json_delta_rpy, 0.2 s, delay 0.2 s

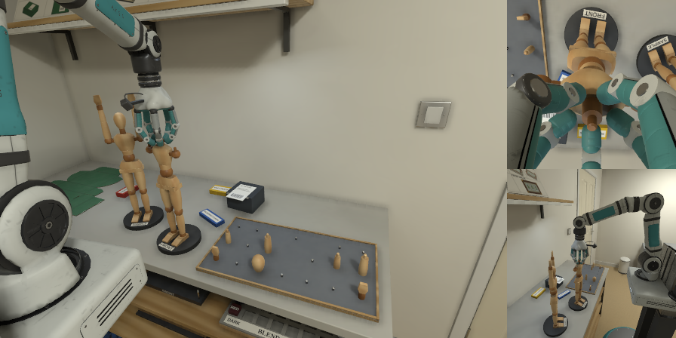R 513 65 368, -2 1 -100, 86 52 -1, 27, tips 0 -21 147, 20 -7 146, 13 17 147, -13 18 147, -21 -6 146. Camera -141 -408 600, 88 26 -41, 26 -96 -4

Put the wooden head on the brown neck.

{"arm": {"position": {"x": -4.3, "y": -17.1, "z": 24.7}, "rotation": {"roll": -0.1, "pitch": 0.0, "yaw": -0.5}, "grip": 0.31, "thumb": {"thumb_x": 0.0, "thumb_y": -3.5, "thumb_z": 0.0}, "index": {"index_x": 4.2, "index_y": -0.7, "index_z": -0.1}, "middle": {"middle_x": 2.2, "middle_y": 3.3, "middle_z": 0.0}, "ring": {"ring_x": -2.1, "ring_y": 3.1, "ring_z": 0.0}, "little": {"little_x": -3.4, "little_y": -1.1, "little_z": 0.0}}}
